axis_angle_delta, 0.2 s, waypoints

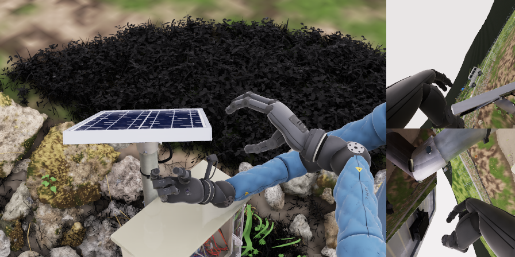R 627 -160 1506, 18 41 90, 98 3 -21, 16, tips 17 24 123, 25 68 125, 6 44 75, -13 40 67. L 461 -111 1682, 82 -29 -49, -27 56 -79, 75, tips 17 -1 123, 28 -92 125, 6 -93 125, -17 -93 121. Camera 603 684 2398, -3 -74 -67, -100 6 -1

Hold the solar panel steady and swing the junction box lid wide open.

right position: 1.8 -0.9 0.8; rotation: 0.99 -0.12 -0.05 9.4; gripper: 1.6; thumb: 0.0 0.0 0.0; index: 0.0 0.0 0.0; middle: 0.0 0.0 -0.1; ring: 0.0 0.0 -0.1
left position: 0.5 -0.7 -0.8; rotation: 0.01 -0.83 -0.56 4.5; gripper: 7.4; thumb: 0.0 0.0 0.0; index: 0.0 0.0 0.0; middle: 0.0 0.0 0.0; ring: 0.0 0.0 0.0
